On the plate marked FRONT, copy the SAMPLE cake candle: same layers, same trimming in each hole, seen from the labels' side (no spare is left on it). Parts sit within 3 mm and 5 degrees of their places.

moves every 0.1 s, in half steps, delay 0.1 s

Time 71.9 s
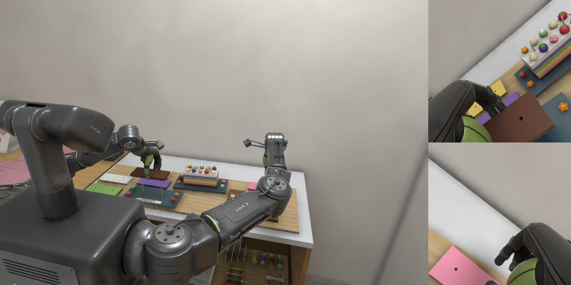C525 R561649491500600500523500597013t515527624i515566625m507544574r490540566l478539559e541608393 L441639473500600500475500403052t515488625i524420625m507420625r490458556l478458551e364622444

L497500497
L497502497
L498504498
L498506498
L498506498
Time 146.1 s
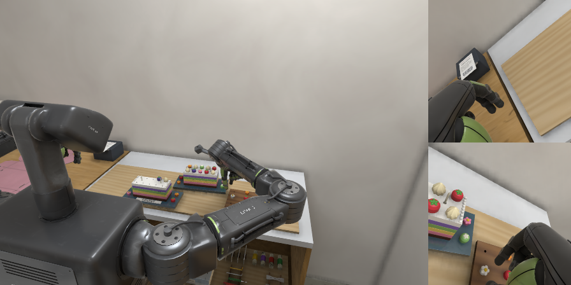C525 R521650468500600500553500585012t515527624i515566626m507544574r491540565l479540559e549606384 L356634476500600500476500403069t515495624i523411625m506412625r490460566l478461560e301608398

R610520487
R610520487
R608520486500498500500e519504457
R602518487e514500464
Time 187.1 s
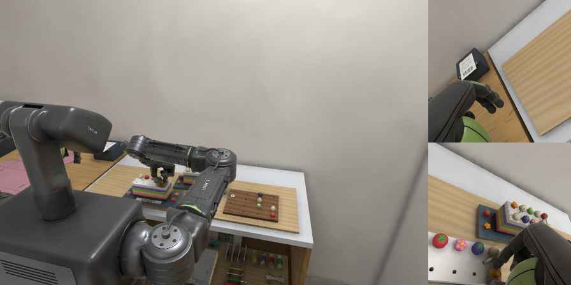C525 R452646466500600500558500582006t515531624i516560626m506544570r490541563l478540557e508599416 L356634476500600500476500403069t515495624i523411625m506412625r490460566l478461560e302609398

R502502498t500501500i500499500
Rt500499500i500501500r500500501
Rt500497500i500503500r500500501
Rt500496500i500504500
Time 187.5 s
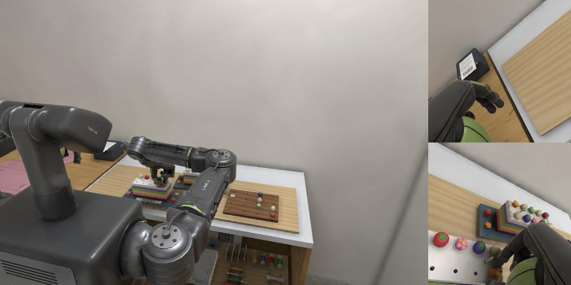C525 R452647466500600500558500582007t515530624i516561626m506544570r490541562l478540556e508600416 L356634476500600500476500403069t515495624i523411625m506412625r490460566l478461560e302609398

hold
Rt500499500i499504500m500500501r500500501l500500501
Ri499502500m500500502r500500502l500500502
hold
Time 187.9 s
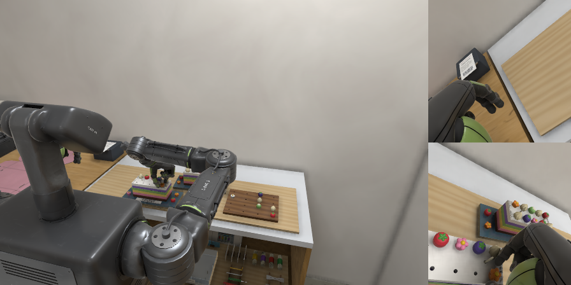C525 R452647466500600500558500582013t515527624i515566626m506544571r490541564l478540557e508600416 L356634476500600500476500403069t515495624i523411625m506412625r490460566l478461560e302609398

Rm500500502
Rm500500502r500499501l501500501
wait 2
R502480498
R505462497
R522462497500494500500
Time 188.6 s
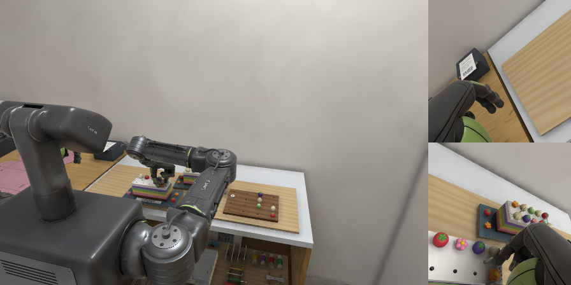C525 R452646466500600500558500582013t515527624i515566626m507544574r490540566l479539559e508599416 L356634476500600500476500403069t515495624i523411625m506412625r490460566l478461560e302609398

R545474498500488500500
R574492500500482500500e572494467
R597510501500478500500
R607520500500474500500
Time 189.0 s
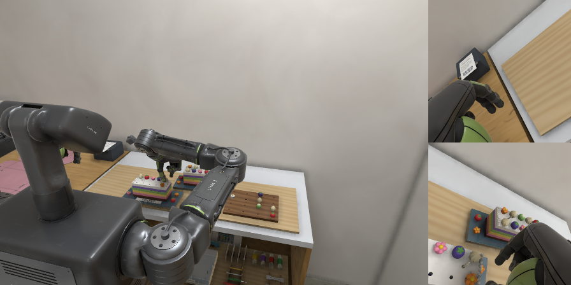C525 R464641466500600500549500587013t515527624i515566626m507544574r490540566l479539559e523597408 L356634476500600500476500403069t515495624i523411625m506412625r490460566l478461560e302608398

R607522500500474500500
R605518501500474500500
R604520499500474500500e576520427
R607520500502474500500e569512423
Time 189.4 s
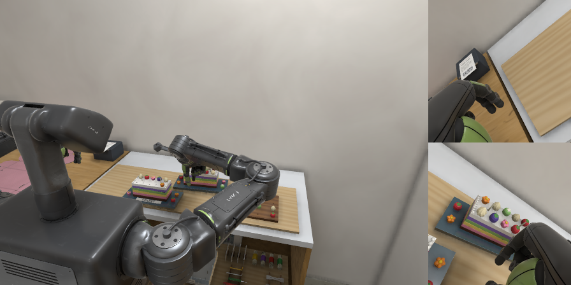C525 R484645466500600499533501594013t515527624i515566626m507544574r490540566l479539559e537601398 L356634476500600500476500403069t515495624i523411625m506412625r490460566l478461560e301608398

R607522500500472500500
R606520498500472500500
R607520500500474500500
R607522500500474500500
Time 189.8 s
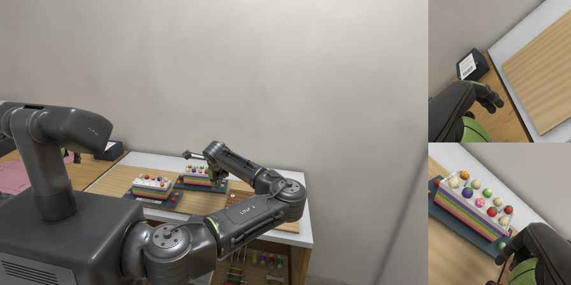C525 R507650466499600499513501599013t515527624i515566626m507544574r490540566l479539559e550605381 L356634476500600500476500403069t515495624i523411625m506412625r490460566l478461560e301609398

R606520498500474500500
R606520498502474500500
R604520499502472500500e512510471
R596520499500474500500e506506482
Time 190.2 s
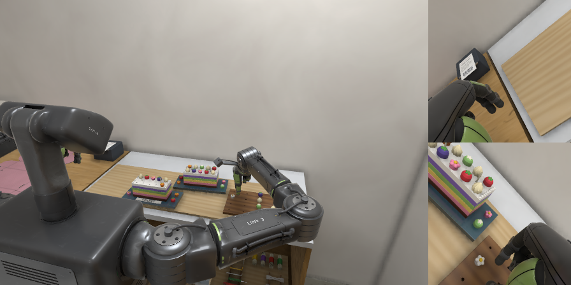C525 R533656466499600499491501600013t515527624i515566626m507544574r490540566l479539559e556609369 L356634476500600500476500403069t515495624i523411625m506412625r490460566l478461560e301608398

R584516499500478500500
R559514499500484498500
R536506498502490498500
R516502498
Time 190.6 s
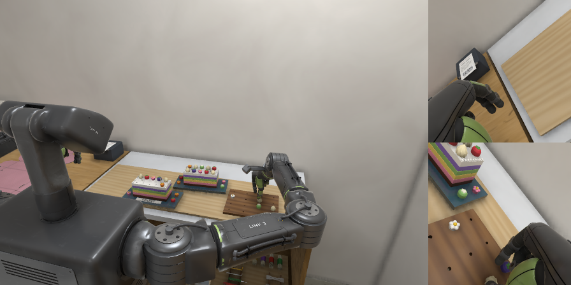C525 R548659466499600499478501598013t515527624i515566626m507544574r490540566l479539559e556610369 L356634476499600500476500403069t515495624i523411625m506412625r490460566l478461560e301608398

R504498499500498500500
hold
hold
hold
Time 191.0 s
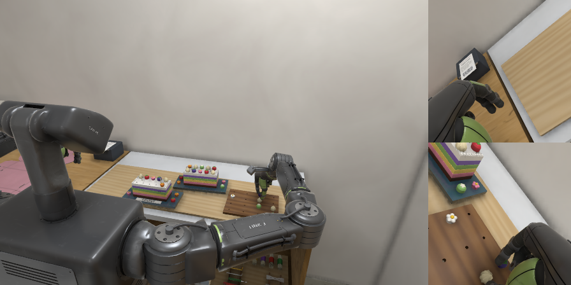C525 R550659466499600499476501597013t515527624i515566626m507544574r490540566l479539559e556611369 L356634476500600500476500403069t515495624i523411625m506412625r490460566l478461560e301608398

hold
R499504496500498500500
R499512494500494500500
R499518496
R500520498
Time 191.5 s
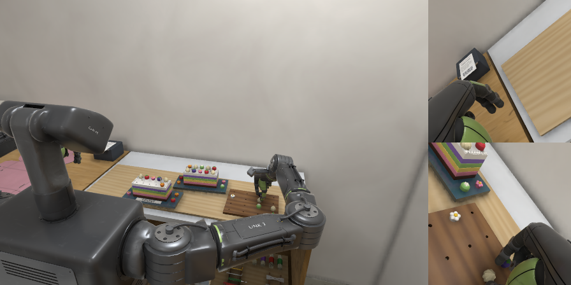C525 R550661465499600499473501596013t515527624i515566626m507544574r490540566l479539559e556612369 L356634476500600500476500403069t515495624i523411625m506412625r490460566l478461560e301608398

R500516498
R502508498
hold
R500500498
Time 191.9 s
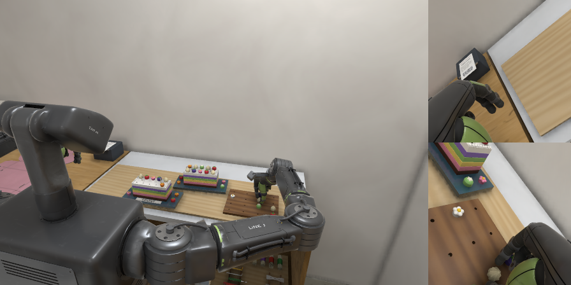C525 R550665465499600499473501596013t515527624i515566626m507544574r490540566l479539559e555613369 L356634476500600500476500403069t515495624i523411625m506412625r490460566l478461560e301608398

hold
R500498498
Rt500505500i501493500
R500498498
Rt500505500i501493500
Rt500504500i501493500
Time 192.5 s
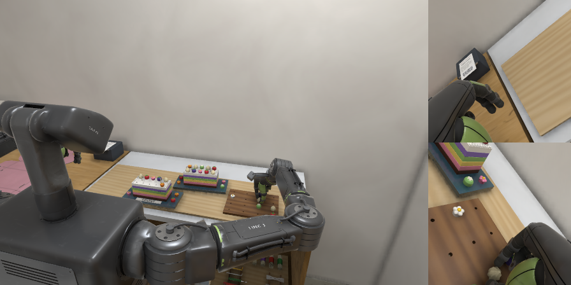C525 R550665465499600499473501596007t515530624i516562626m507544574r490540566l479539559e555613369 L356634476500600500476500403069t515495624i523411625m506412625r490460566l478461560e301608398

Rt500503499i500495498
Rm500500498r500501498l500500499
Rm500500497l500500498
Ri500497499r500500497
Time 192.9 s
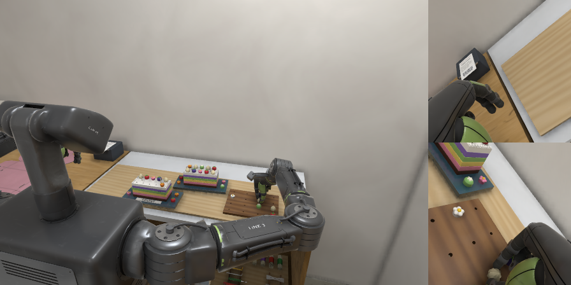C525 R550665465499600499473501596006t515531625i516559626m507544574r490540565l479539559e555613369 L356634476500600500476500403069t515495624i523411625m506412625r490460566l478461560e301608398

hold
hold
hold
R500496498
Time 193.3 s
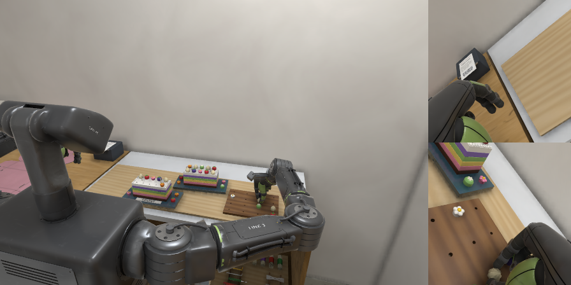C525 R550665465499600499473501596006t515531624i516559626m507544571r490540563l479539557e555613369 L356634476500600500476500403069t515495624i523411625m506412625r490460566l478461560e301608398

R500488498
R500480498
R500468498
R498458498
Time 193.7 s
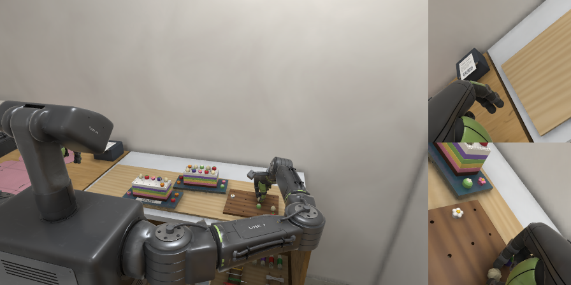C525 R550662465499600499473501596006t515531624i516559626m507544571r490540563l479539557e556612369 L356634476500600500476500403069t515495624i523411625m506412625r490460566l478461560e301608398

R485452499
R469456499
R438464498e500478502
R411476498
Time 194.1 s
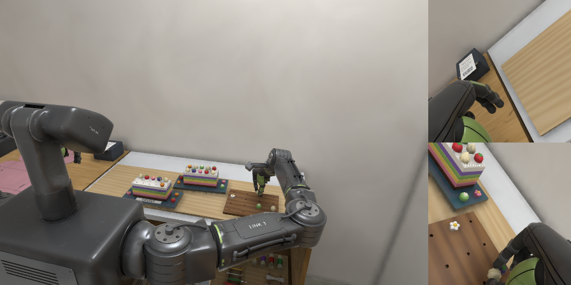C525 R545653465499600499473501596006t515531624i516559626m507544571r490540563l479539557e556608369 L356634476499600500476500403069t515495624i523411625m506412625r490460566l478461560e301608398

R399480498
R395484499
R395482499
R397482497
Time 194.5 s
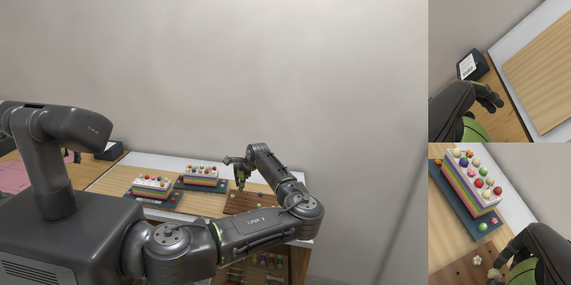C525 R526650466499600499473501596006t515531624i516559626m507544571r490540563l479539557e555607372 L356634476499600500476500403069t515495624i523411625m506412625r490460566l478461560e301608398

R397482497e481482535
R397482497502498500500e477482542 Le500500500
R397482497
R397482499
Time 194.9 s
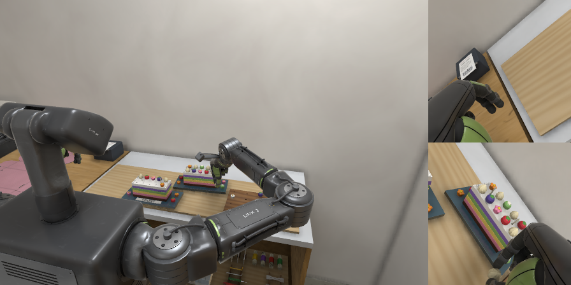C525 R500646466500600500472500596006t515531624i516559626m507544571r490540563l479539557e549603383 L356634476500600500476500403069t515495624i523411625m506412625r490460566l478461560e301608398

R397484499
R395480497
R396482495e447478557
R396482495
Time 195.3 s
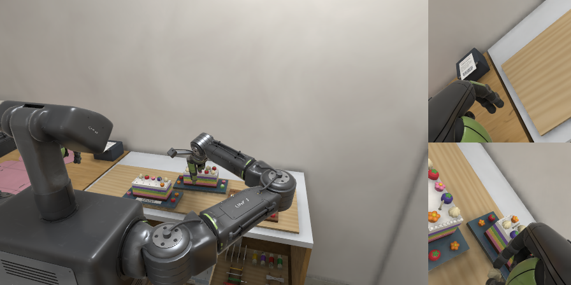C525 R480643467500600499472501596006t515531624i516559626m507544571r490540563l479539557e542601392 L356634476500600500476500403069t515495624i523411625m506412625r490460566l478461560e301608398

R399482496
R399484498
R409494496
R421506495
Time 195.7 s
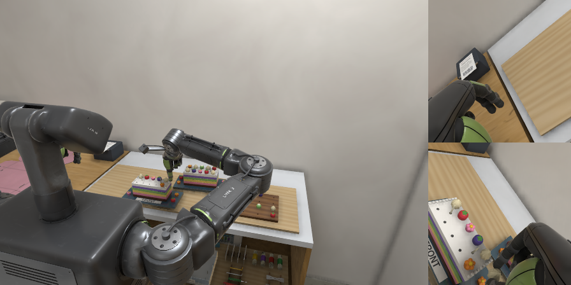C525 R455640467500600499472501596006t515531624i516559626m507544571r490540563l479539557e526597407 L356634476500600500476500403069t515495624i523411625m506412625r490460566l478461560e302609398

R448516497e459502526
R475518498e478504513
R495510497e495502503
hold
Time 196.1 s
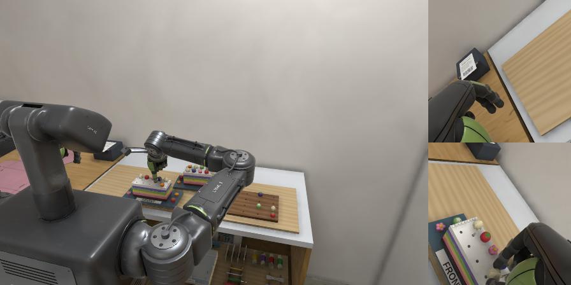C525 R445643467501600499472501596006t515531624i516559626m507544571r490540563l479539557e520598410 L356634476500600500476500403069t515495624i523411625m506412625r490460566l478461560e302608398

hold
hold
R500498498
R500500500500498500500
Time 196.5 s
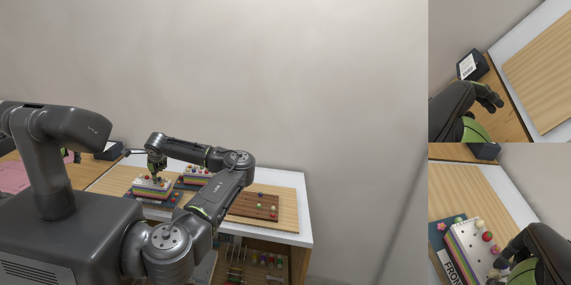C525 R445643467500600500472501596006t515531624i516559626m507544571r490540563l479539557e520598410 L356634476500600500476500403069t515495624i523411625m506412625r490460566l478461560e302608398

hold
R502502500500498500500
R502506500
R502506498
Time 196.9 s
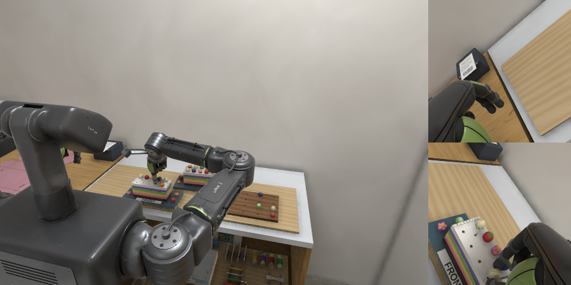C525 R445644468501600499471501596006t515531624i516559626m507544571r490540563l479539557e520598410 L356634476500600500476500403069t515495624i523411625m506412625r490460566l478461560e301608398

R502506498
R502506498
R502506498
R501504496
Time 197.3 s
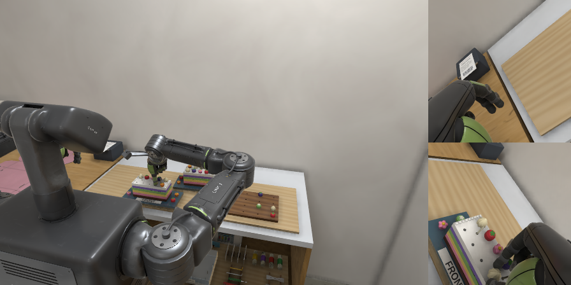C525 R445646468501600499471501596006t515530624i516559625m507544571r490540563l479539557e520599410 L356634476500600500476500403069t515495624i523411625m506412625r490460566l478461560e301608398

R502504498t501503500i500498500m500500499r500501499l500500499
R502502498t500501500i500499500r500500499l500500499
R502500498t500499500i500501500m500500501r500499500l500500501
Rt500497500i500503500m500500501r500500501l500500501
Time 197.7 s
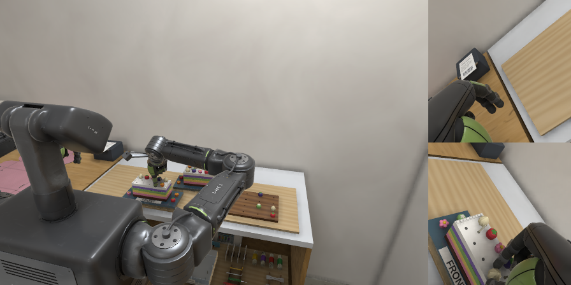C525 R445647467501600499471501596007t515530625i515560626m507544571r490540562l478539556e520600410 L356634476500600500476500403069t515495624i523411625m506412625r490460566l478461560e302608398

Rt500495500i500504500
Rt500496500
Rt500499500i499504500m500500501r500500501l501500501
Rt500501500m500500502r500500502
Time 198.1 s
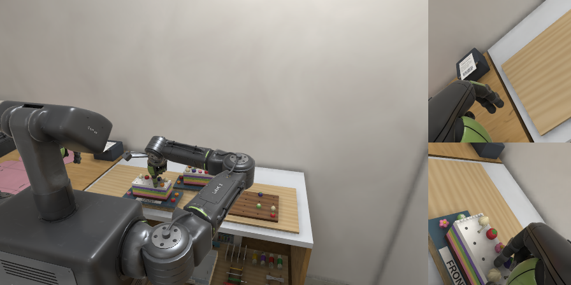C525 R445647467501600499471501596013t515526625i516563626m507544572r490540563l478539557e520600410 L356634476500600500476500403069t515495624i523411625m506412625r490460566l478461560e301608398

Rl500500502
Rr500500502
Rm500499501l500500501
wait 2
R502478498
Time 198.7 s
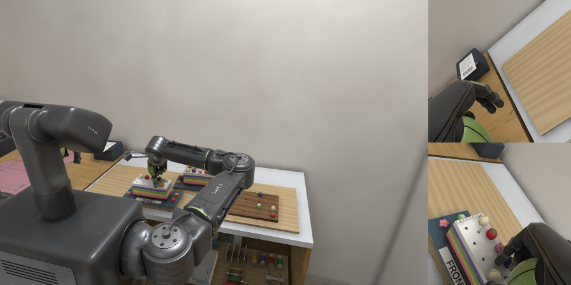C525 R445647467501600499471501596012t515527625i515566626m507543574r490540566l479539559e520600410 L356634476500600500476500403069t515495624i523411625m506412625r490460566l478461560e302608398

R507458496
R530450495
R558458493
R584480491
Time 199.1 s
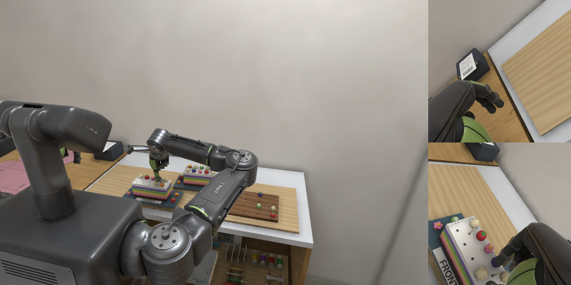C525 R449639467501600500471501596012t515527625i515566626m507543574r490540566l479539559e522597409 L356634476500600500476500403069t515495624i523411625m506412625r490460566l478461560e301608398

R602508489e570510449
R610522489e569514443
R608524488500502500500
R608524488
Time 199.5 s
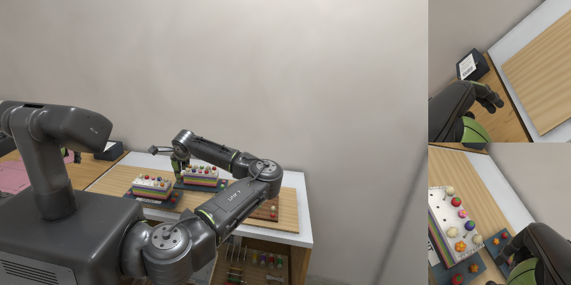C525 R471641465500600499471501596012t515527625i515566626m507543574r490540566l479539559e537598398 L356634476500600500476500403069t515495624i523411625m506412625r490460566l478461560e302608398

R610522489
R610524487
R610524487e539514438
R608524490e535510439 Le500500500
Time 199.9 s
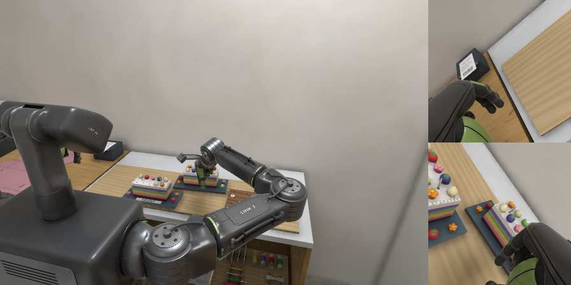C525 R497647461500600499472501596012t515527625i515566626m507543574r490540566l479539559e551604379 L356634476500600500476500403069t515495624i523411625m506412625r490460566l478461560e302609398

R608522490500502500500e530514442
R608522488e525514447
R610526487e520512452
R610524487e516508455
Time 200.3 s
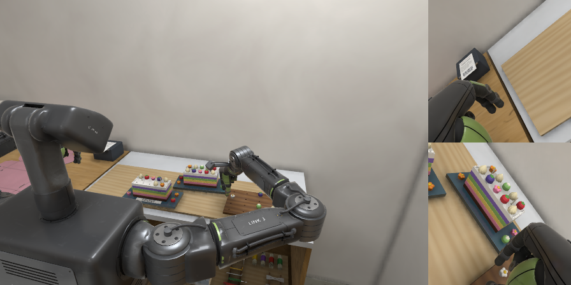C525 R517652459499600499472501596012t515527625i515566626m507543574r490540566l479539559e555606370 L356634476500600500476500403069t515495624i523411625m506412625r490460566l478461560e301608398

R606524488
R600522488498502500500
R590520490
R564514492
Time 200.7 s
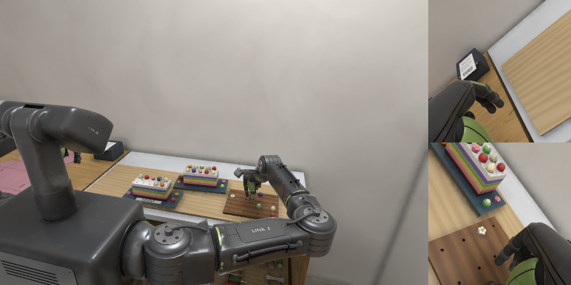C525 R540657457499600499473501596012t515527625i515566626m507543574r490540566l479539559e558609361 L356634476500600500476500403069t515495624i523411625m506412625r490460566l478461560e301608398

R540506495
R518500496
hold
R498498498
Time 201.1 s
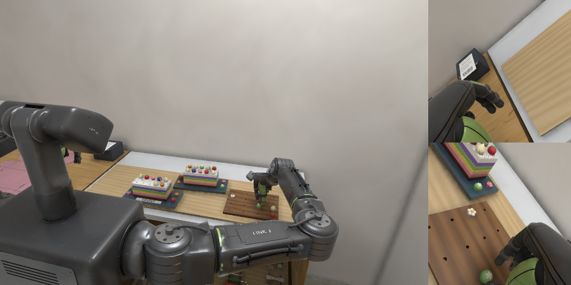C525 R548659456499600499473501596012t515527625i515566626m507543574r490540566l479539559e559610359 L356634476500600500476500403069t515495624i523411625m506412625r490460566l478461560e301608398

hold
hold
hold
R500506498502498500500
R499512496
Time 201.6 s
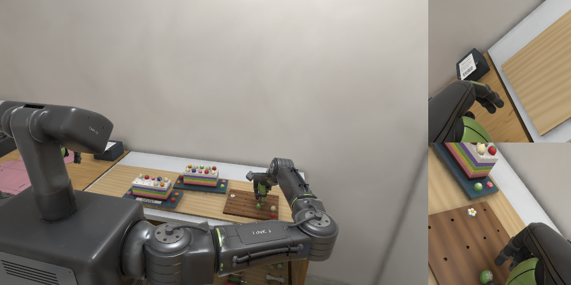C525 R547659456499600499473501596012t515527625i515566626m507543574r490540566l479539559e559610359 L356634476499600500476500403069t515495624i523411625m506412625r490460566l478461560e301608398

R499518496
R500522498
R500518498
R500510498
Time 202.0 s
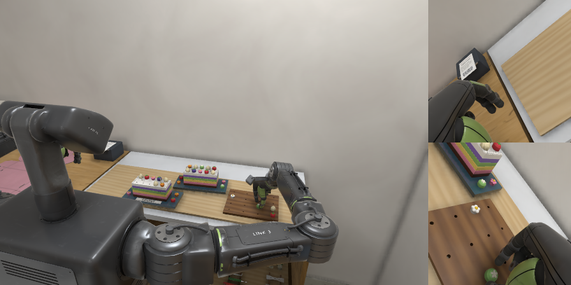C525 R547664456499600499473500596012t515527625i515566626m507543574r490540566l479539559e559611359 L356634476500600500476500403069t515495624i523411625m506412625r490460566l478461560e302609398

hold
hold
hold
Rt500506500i501493500
hold
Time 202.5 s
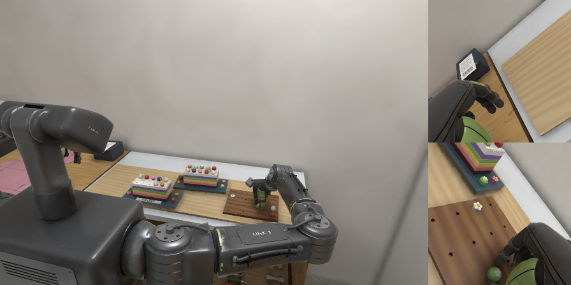C525 R547665455499600499473500596012t515527625i515565626m507543574r490540566l479539559e559612359 L356634476500600500476500403069t515495624i523411625m506412625r490460566l478461560e301608398

Rt500506500i501493500
Rt500502499i500496499
Rt501504498i501495498m499500498r500500499l500500499
Rr500500498l500500498
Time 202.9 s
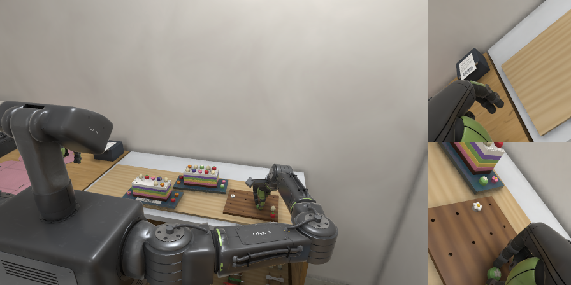C525 R547665456499600499473500596007t515530625i515561626m507543574r490540566l479539559e559612359 L356634476500600500476500403069t515495624i523411625m506412625r490460566l478461560e301608398

Rm500500497r500500497
Rt500504499m500500497l501500498
R500498498
hold
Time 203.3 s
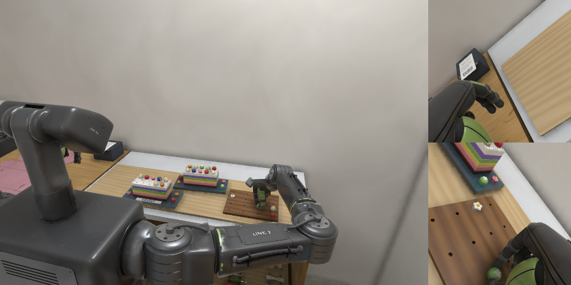C525 R547665456499600499473500596006t515530624i516560626m506544571r490540563l479539557e559612359 L356634476500600500476500403069t515495624i523411625m506412625r490460566l478461560e301608398

hold
R500490498
R500478498
R500464498
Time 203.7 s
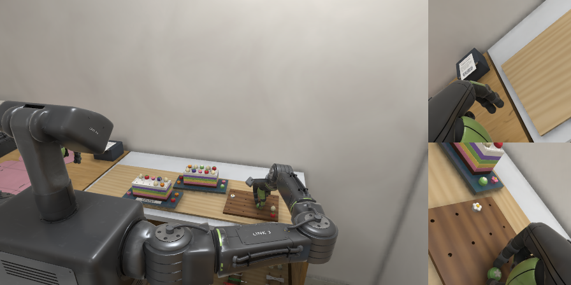C525 R547664456499600499473500596006t515530624i516560626m506544570r490540563l479539557e559611359 L356634476499600500476500403069t515495624i523411625m506412625r490460566l478461560e301608398

R498456498
R484452500
R462456503e499482506
R430466506e497482515
